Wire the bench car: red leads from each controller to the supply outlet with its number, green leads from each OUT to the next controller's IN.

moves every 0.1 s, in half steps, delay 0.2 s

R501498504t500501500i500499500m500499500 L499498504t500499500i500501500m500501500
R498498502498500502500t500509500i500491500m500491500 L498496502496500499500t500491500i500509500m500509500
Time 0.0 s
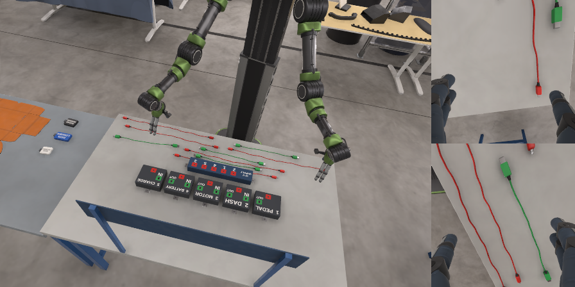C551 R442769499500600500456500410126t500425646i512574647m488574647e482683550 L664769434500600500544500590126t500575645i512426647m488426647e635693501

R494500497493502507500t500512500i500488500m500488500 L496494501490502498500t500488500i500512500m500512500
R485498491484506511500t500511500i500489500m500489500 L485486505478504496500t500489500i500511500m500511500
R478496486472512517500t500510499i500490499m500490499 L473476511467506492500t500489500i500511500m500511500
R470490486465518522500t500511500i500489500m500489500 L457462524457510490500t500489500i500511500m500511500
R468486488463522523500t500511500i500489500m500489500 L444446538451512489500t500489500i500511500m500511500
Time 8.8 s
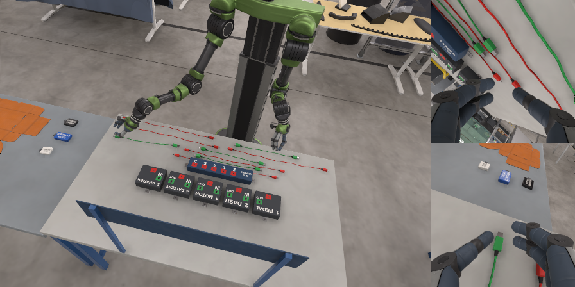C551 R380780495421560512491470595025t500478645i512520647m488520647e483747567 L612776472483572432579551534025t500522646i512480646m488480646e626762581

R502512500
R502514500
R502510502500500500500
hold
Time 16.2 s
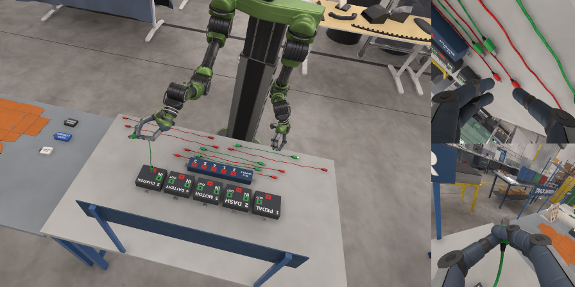C551 R439696416417529453445456570000t500490643i512493640m488514647e497715526 L613776472483572432579551534025t500522646i512480646m488480646e626761581

B533505525
R500504490500500500500 B543507532
R500506490 B549508537
B552509539
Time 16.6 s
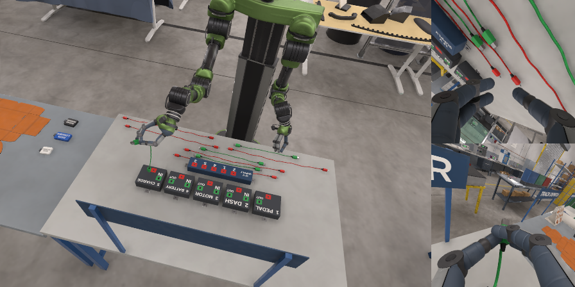C551 R444695405419529449442456568000t500490643i512493640m488514647e498715516 L615775467486571431578551537025t500522646i512480646m488480646e625762575

Ri500487491m500461474 B552508540
B550508538
B545507534
B537506528
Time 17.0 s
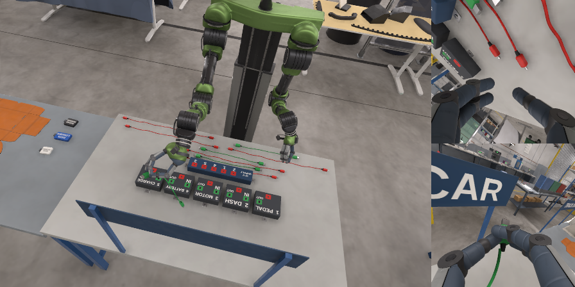C551 R460696368425529441435456561000t500490643i512493640m488514647e502715487 L624776449494572431573551546025t500522646i512480646m488480646e621762560

B528504522
B517503513
hold
R498494510
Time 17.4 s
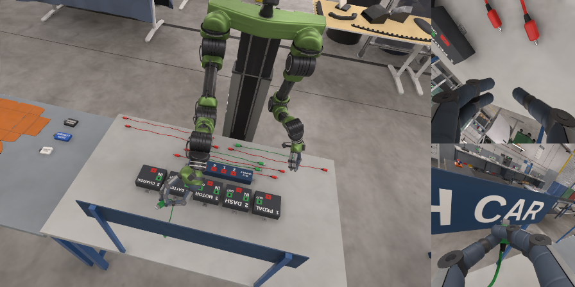C551 R476696343430529435430456556000t500490643i512493640m488514647e507715465 L632776438500572430569551552025t500522646i512480646m488480646e620761548

hold
hold
Rt500526486m500460473
hold
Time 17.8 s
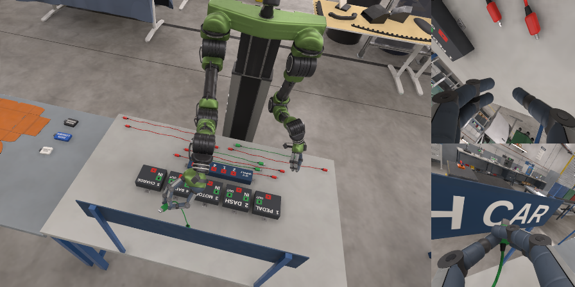C551 R478695342431529434429456555000t500490643i512493640m488514647e508715463 L633776438500571430568551552025t500522646i512480646m488480646e620761547

L500500500
hold
hold
hold
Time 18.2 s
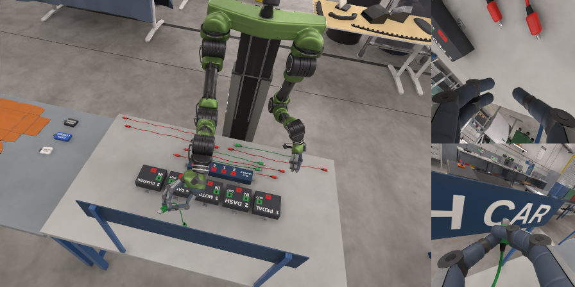C551 R477696341431529434429456555000t500490643i512493640m488514647e508715463 L633776437500572430569551552025t500522646i512480646m488480646e620762547

hold
hold
hold
hold
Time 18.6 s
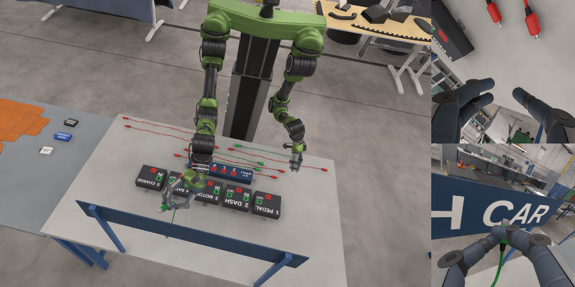C551 R477695342431529434429456555000t500490643i512493640m488514647e508715463 L633776438500572430569551552025t500522646i512480646m488480646e620761547

hold
R499510504
R499528504
R499558504498500498500
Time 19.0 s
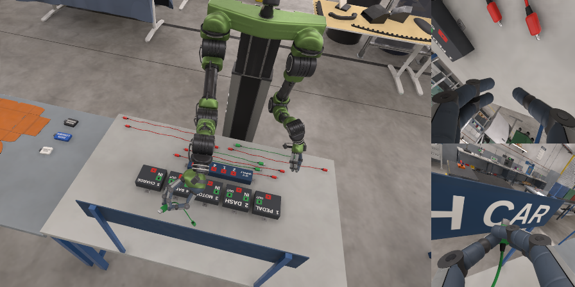C551 R477696341431529434429456555000t500490643i512493640m488514647e508715463 L633776438500572430569551552025t500522646i512480646m488480646e620761547

R498582508499502496500t500525487m500460472
R496604522497504485500
R493616535497506473500
R491614549497508461500
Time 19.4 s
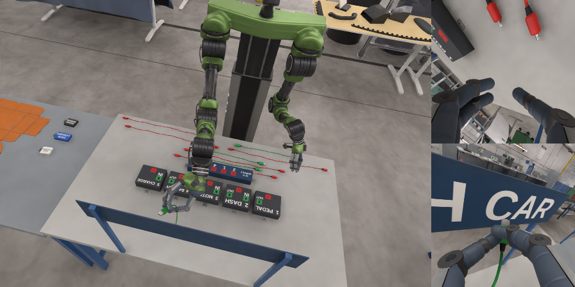C551 R477701342431529434429456555000t500490643i512493640m488514647e508718465 L633776438500572430569551552025t500522646i512480646m488480646e620761547

R489604559499510453500
R486580562499510451500
R486560564502512449500
R486544564502512447500
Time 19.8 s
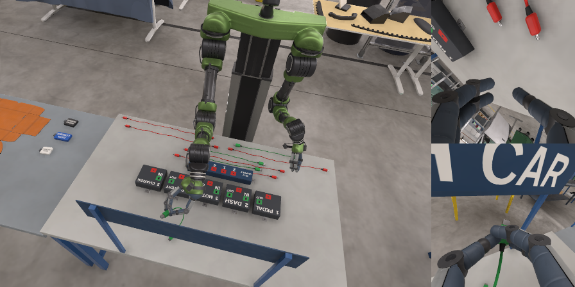C551 R477718346433538436426467558000t500489644i512492640m488513646e506728472 L633776438500572430569551552025t500522646i512480646m488480646e620761547

R485536566504512448500
R483534568506512448500
R483534568508512449500
R481534568510512447500
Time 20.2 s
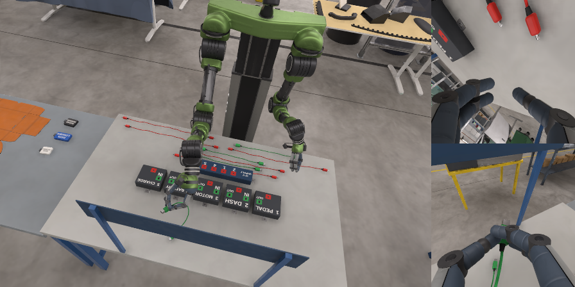C551 R474729357444557440423490563000t500489644i512492640m488513646e503735478 L633776438500572430569551552025t500522646i512480646m488480646e620761547

R481536568512512447500
R481536568514512450500
R481538568514512450500
R481540568516512450500
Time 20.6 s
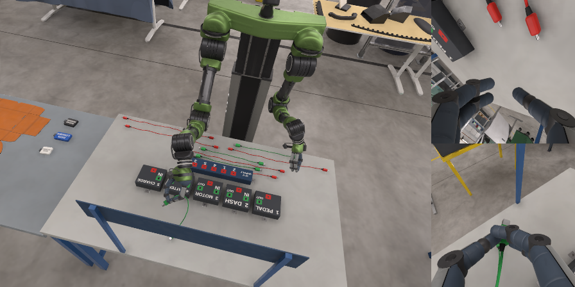C551 R472735367458573446427508568000t500489644i512492640m488513646e498738482 L633776438500572430569551552025t500522646i512480646m488480646e620761547

R481540568518512450500
R481542568520512451500
R481542568522512451500
R481542566524512452500
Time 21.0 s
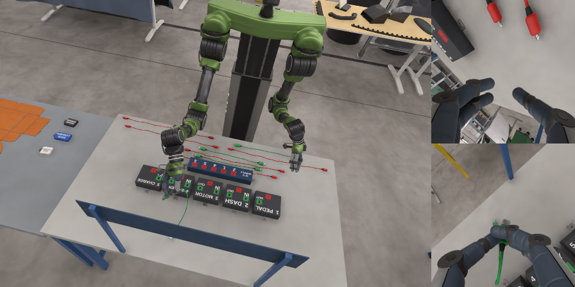C551 R469741377476586455435521573000t500489644i512492640m488513646e494741486 L633776438500572430569551552025t500522646i512480646m488480646e620761547

R481542566523512454500
R483542566525512454500
R483542566525512454500
R485540566527510454500
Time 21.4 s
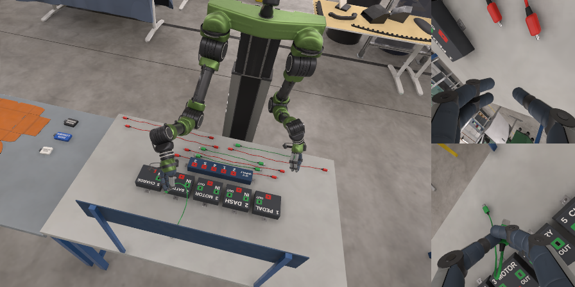C551 R467748387497594466446527580000t500489644i512492640m488513646e489742490 L633776438500572430569551552025t500522646i512480646m488480646e620761547

R486540564527510454500
R487540565527510454500
R488538563529510455500
R490536563529510455500
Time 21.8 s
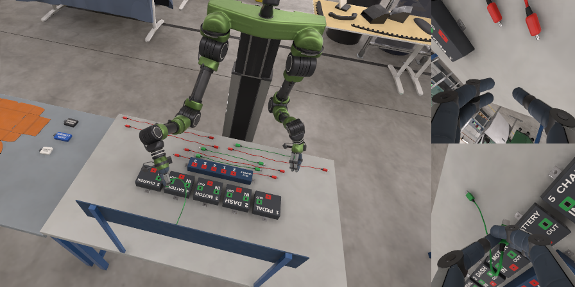C551 R465755397518596479457527586000t500489644i512492640m488513646e484743493 L633776438500572430569551552025t500522646i512480646m488480646e620761547

R492536562529510457500
R492540562529510457500
R493546558528510459500
R494560550525508464500
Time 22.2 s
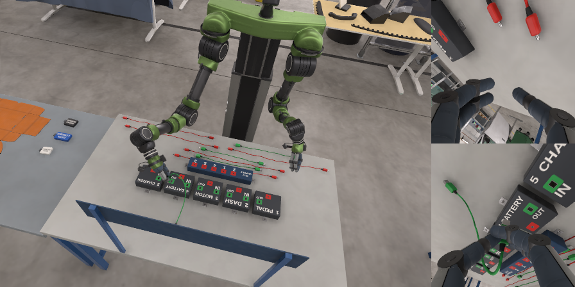C551 R464761407540591492468522592000t500489644i512492640m488513646e480744496 L633776438500572430569551552025t500522646i512480646m488480646e620761547

R497570538520506471500
R499568524
R501554515506502491500
R503534507
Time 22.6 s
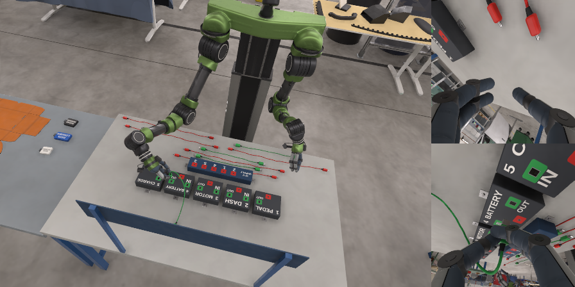C551 R463769415557582501477515596000t500489644i512492640m488513646e477744499 L633776438500572430569551552025t500522646i512480646m488480646e620761547

hold
R502506502
hold
hold
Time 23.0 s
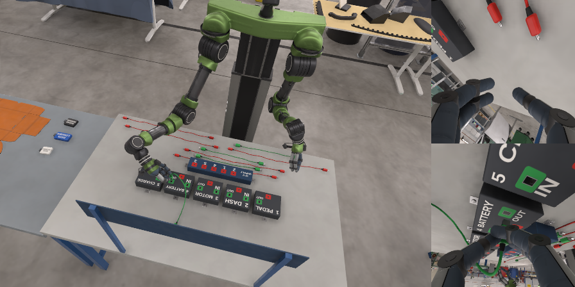C551 R463776417561579503478513597000t500489644i512492640m488513646e477745500 L633776438500572430569551552025t500522646i512480646m488480646e620761547

hold
R499504504496500501500
R497510507494498501500
hold
hold
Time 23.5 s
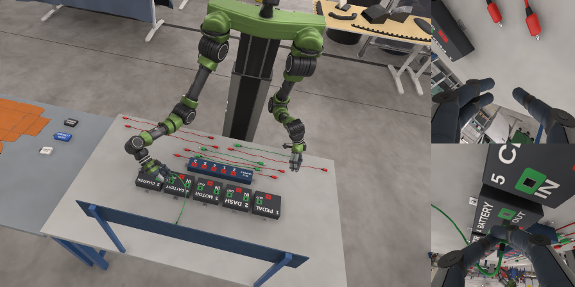C551 R463777417561579503478514597000t500489644i512492640m488513646e477745500 L633776438500572430569551552025t500522646i512480646m488480646e620761547

R499502504498500500500
R502500502
hold
hold
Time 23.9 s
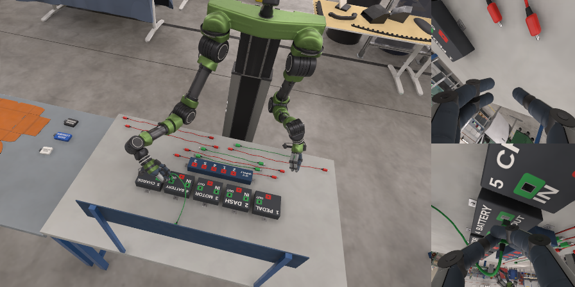C551 R462778417561580501477516596000t500489644i512492640m488513646e477746501 L633776438500572430569551552025t500522646i512480646m488480646e620761547

R508500502495502507500
R512504502492502511500
R512508502492502511500
R508510502
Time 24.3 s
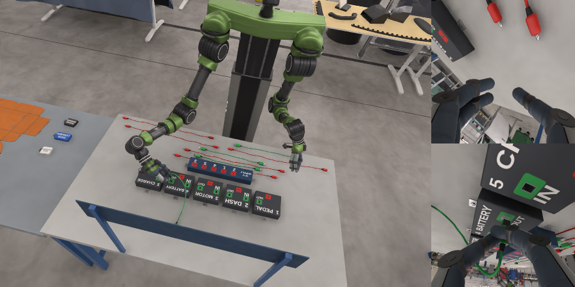C551 R462778417560580500478517596000t500489644i512492640m488513646e478746502 L633776438500572430569551552025t500522646i512480646m488480646e620761547

R504512501
R502512500
R502510502
hold
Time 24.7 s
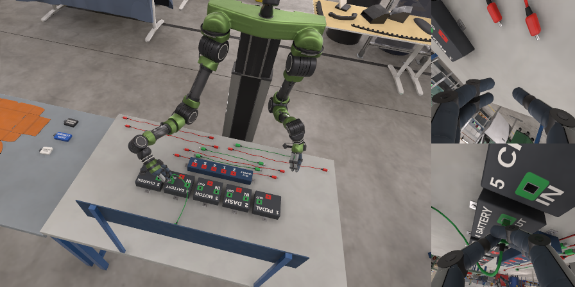C551 R463780417557582497477519596000t500489644i512492640m488513646e480748504 L633776438500572430569551552025t500522646i512480646m488480646e620761547

hold
R504506501500494500500
R504508501500490500500
R504508503500502500500
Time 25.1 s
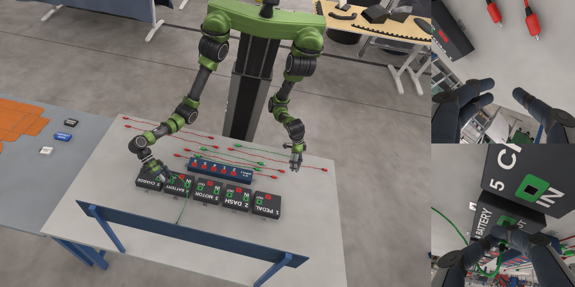C551 R463781417557582497477519596000t500489644i512492640m488513646e480748504 L633776438500572430569551552025t500522646i512480646m488480646e620761547

R501510504500514500500
R503510505500514500500
R504510503500502500500
hold
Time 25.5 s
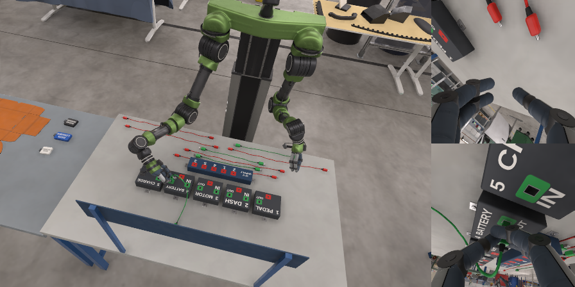C551 R463781417557582496479519596000t500489644i512492640m488513646e480748504 L633776438500572430569551552025t500522646i512480646m488480646e620761547

R504506503500494500500
R504506503
hold
hold
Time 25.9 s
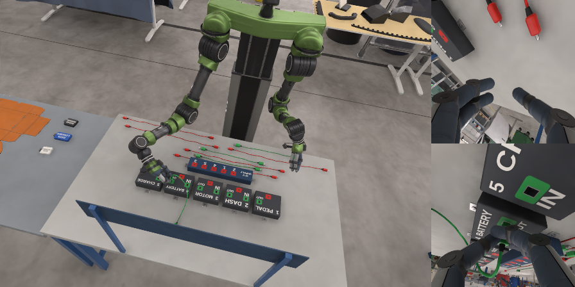C551 R463781417557582496478520596000t500489644i512492639m488513646e480749504 L633776438500572430569551552025t500522646i512480646m488480646e620761547

R506510501502500500500
R510516500504498503500
R511520498
R510524500
R508528500502500500500
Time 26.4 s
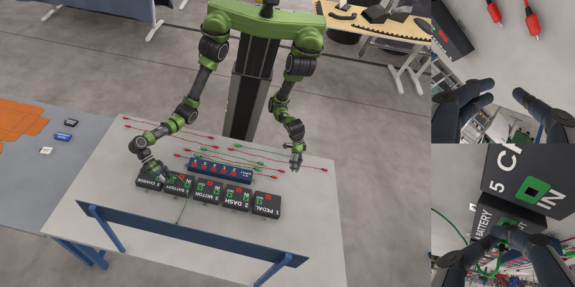C551 R463781417557582497478519596000t500489644i512492639m488513646e480748504 L633776438500571430569551552025t500522646i512480646m488480646e620761547

R508530500t500533478m500468484
hold
hold
hold
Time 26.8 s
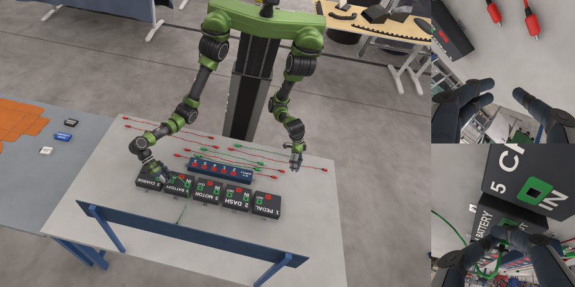C551 R463782417556583497477519596000t500489643i512492639m488513645e480748503 L633776438500571430569551552025t500522646i512480646m488480646e620761547

Rt500529481
hold
hold
R506506503
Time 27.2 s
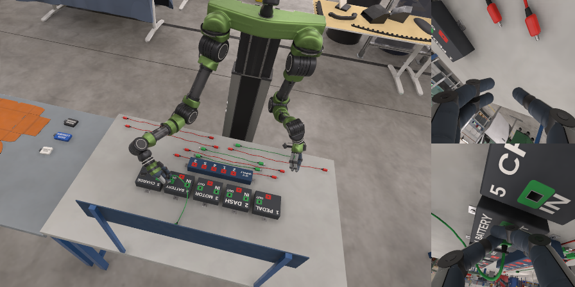C551 R463783416556583498477518596000t500492641i512492639m488516647e480748503 L633776438500571430569551552025t500522646i512480646m488480646e620762547

R501494504
R501492504
hold
hold
hold
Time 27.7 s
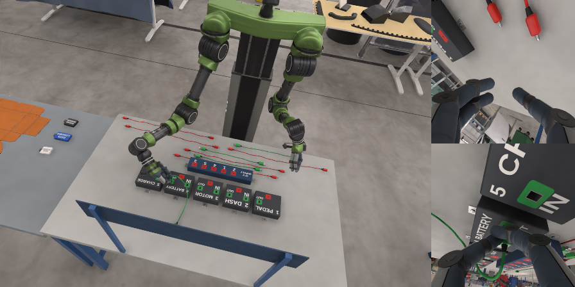C551 R463783416556583498477518596000t500492642i512492639m488516647e480748503 L633776438500572430569551552025t500522646i512480646m488480646e620762547

R501498504t500522487i500491494m500472487
R499496504t500508496i500497498m500490497
R495488505t500499500i500501500m500501500
R489472504498500500500t500498500i500502500m500502500
R477448502t500498499i500503500m500503499
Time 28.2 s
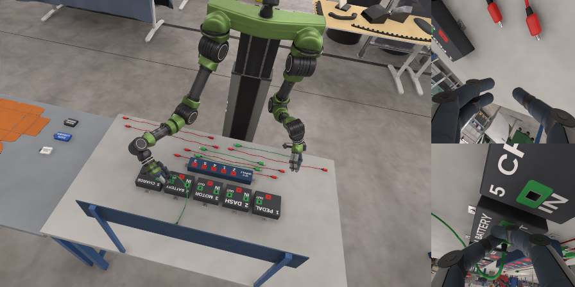C551 R463783417556583498477518596000t500491642i512493640m488516647e480748503 L633776438500572430569551552025t500522646i512480646m488480646e620761547

R467424500496500501500t500497499i500504500m500504499
R465412491492496509500t500492502i500520505m500505500
R467408483487492516500i500523507m500503500
R473410472481488525500t500493503i500521506m500501500
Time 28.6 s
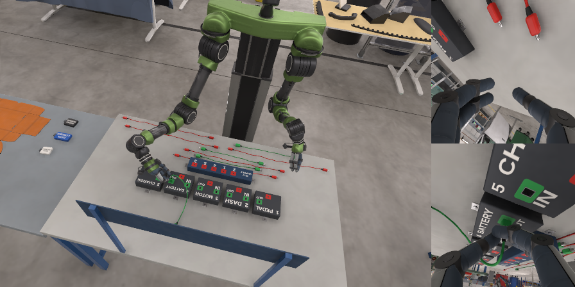C551 R460777417556583497477519596002t500488642i512494639m488519647e478747502 L633776438500572430569551552025t500522646i512480646m488480646e620761547

R479416463475486532500i500512503
R490434455472482537500t500497501i500506501
R499454453472482539500i500503501m500499500
R511480451472480541500i500502501
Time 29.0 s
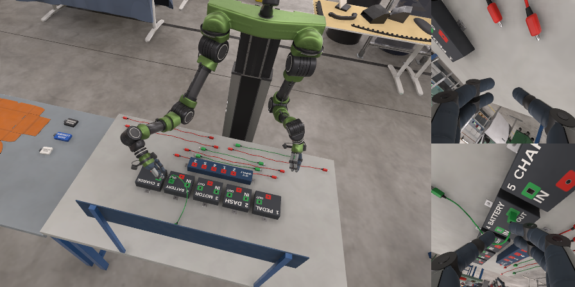C551 R455764413547588493470524592023t500480645i512517646m488522647e475743499 L633776438500572430569551552025t500522646i512480646m488480646e620761547

R520496449470480541500
R526510450472478541500i500501500
R528514450472478541500
R530516451472478541500
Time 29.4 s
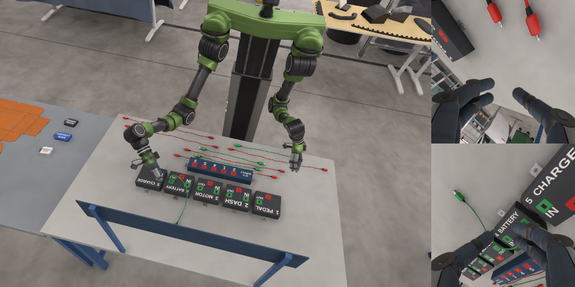C551 R455759405529594483456529585025t500478645i512520647m488521647e477742496 L633776438500572430569551552025t500522646i512480646m488480646e620761547

R530518449472478541500
R532518449474478542500
R534520450476476542500
R534520450476476542500
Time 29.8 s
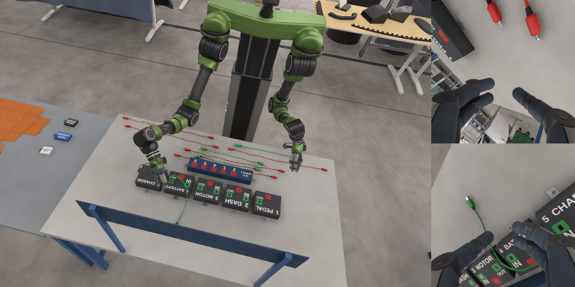C551 R458761398514595473442530576025t500478645i512521646m488521647e483745496 L633776438500572430569551552025t500522646i512480646m488480646e620761547

R534520450478476543500
R534522452478474543500
R534524452479474543500
R534524450479474543500
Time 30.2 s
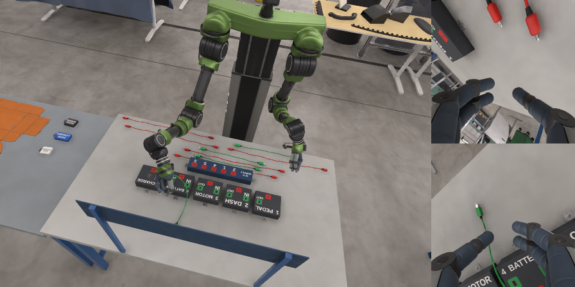C551 R463765389495591459425524562025t500478645i512521646m488521647e488747496 L633776438500572430569551552025t500522646i512480646m488480646e620761547

R534524450481474543500
R532524449481474543500
R534526452483472544500
R532526451485472544500
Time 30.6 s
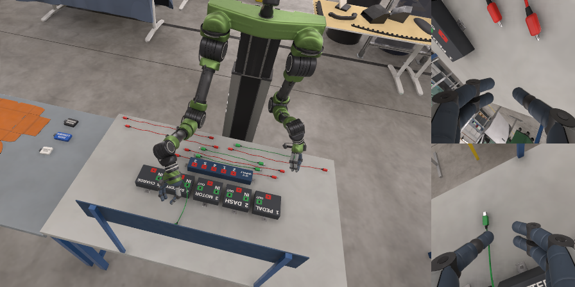C551 R468768380481584449414511549025t500478645i512521646m488521647e493748495 L633776438500572430569551552025t500522646i512480646m488480646e620761547

R532528451485472544500
R532528451487472544500
R530528451488472542500
R529534457490474539500
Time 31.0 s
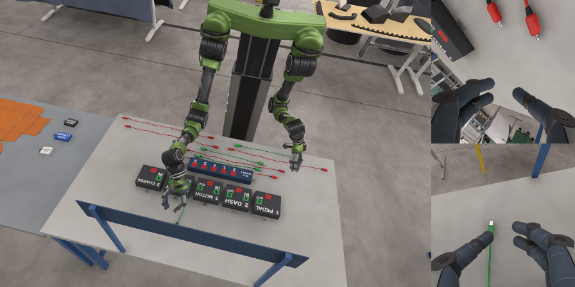C551 R473772372471574439407494536026t500478645i512521646m488521647e497748494 L633776438500572430569551552025t500522646i512480646m488480646e620761547

R523540464492478533500
R517542477496484522500
R509536487
R503524496499496506500
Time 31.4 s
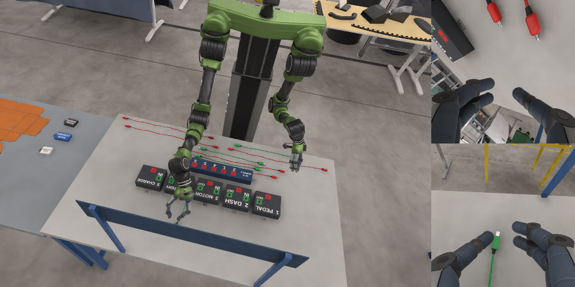C551 R477777365466563430406475524026t500478645i512521646m488521647e499746492 L633776438500572430569551552025t500522646i512480646m488480646e620761547

hold
hold
hold
hold
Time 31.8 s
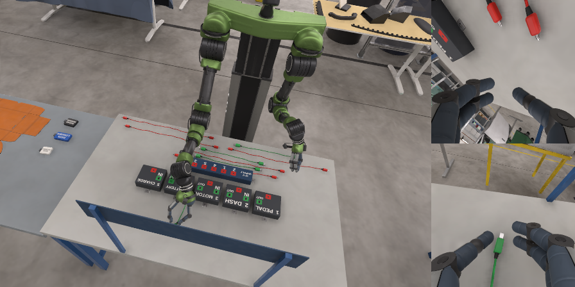C551 R478782363465560428407470520026t500478645i512521646m488521647e500746491 L633776438500572430569551552025t500522646i512480646m488480646e620761547

R501516504496502501500
R501534504493506503500
R501552506489508504500
R501558506489508506500
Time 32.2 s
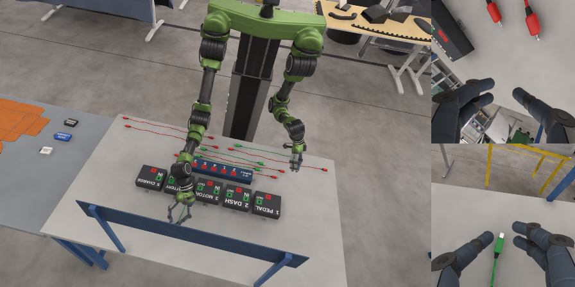C551 R478783363465560428407470521026t500478645i512521646m488521647e500746491 L633776438500572430569551552025t500522646i512480646m488480646e620761547

R501556506491506504500
R501546504t500503500i500496500m500495499
R499534504t500504500i500495500m500494499
R499522504
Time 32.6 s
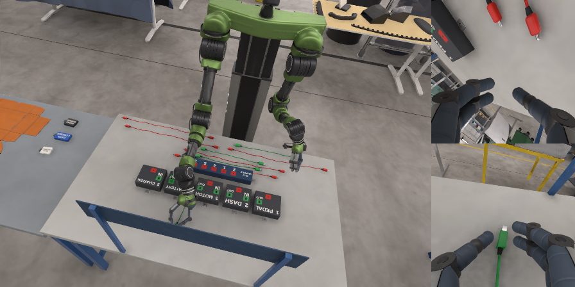C551 R478792364460555427409469526025t500478645i512521646m488521647e501748493 L633776438500572430569551552025t500522646i512480646m488480646e620761547

R500510502t500504500i500495500m500495500
Rt500504500i500495500m500496500
Ri500495500m500496500
Rt500504500i500495500m500496500
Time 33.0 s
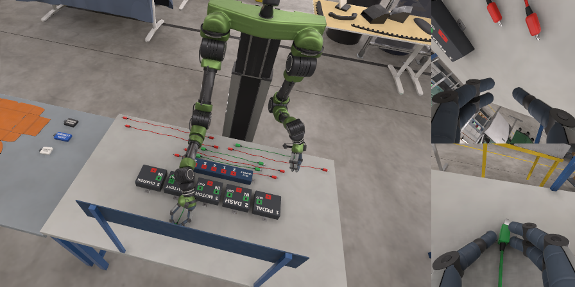C551 R478796364460555426409469527015t500483645i512515647m488515646e501748494 L633776438500572430569551552025t500522646i512480646m488480646e620761547

Rt500504500i500495500m500496500
Rt500499500i500495500m500501500
Rt500498500i500495500m500501500
Rt500501500i500499500m500498500
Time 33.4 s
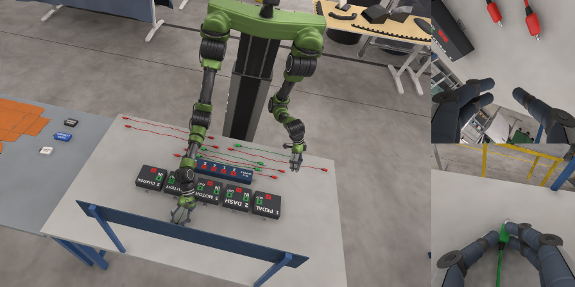C551 R478796364460555426409469527008t500486645i512510647m488512647e501748493 L633776438500572430569551552025t500522646i512480646m488480646e620761547

Rt500511496i500494497m500490497
Rt500521491i500487493m500483493
Rt500526486i500482490m500478489
Rt500523487i500485492m500477488
